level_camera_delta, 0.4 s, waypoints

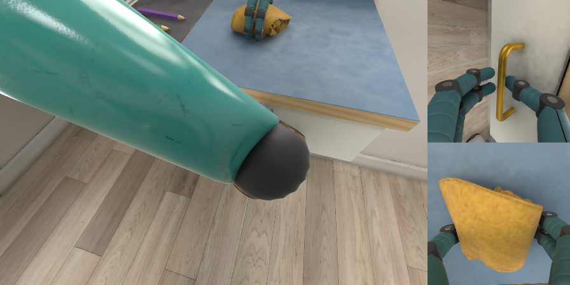R 107 222 503, 2 100 5, -40 5 -91, 81, tips 0 -53 146, 12 45 147, -12 45 147. L 92 328 255, 19 72 67, 21 -70 69, 11, tips 0 16 145, 12 -13 146, -12 -11 146. Base. Head -17 54. Camera 1021, 0 81 59, 100 0 0

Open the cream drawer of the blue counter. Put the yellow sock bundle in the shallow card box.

R500500500500500500471t500513500i500482500m500482500 L500500500500500500489t500497500i500508500m500507500 B500500500
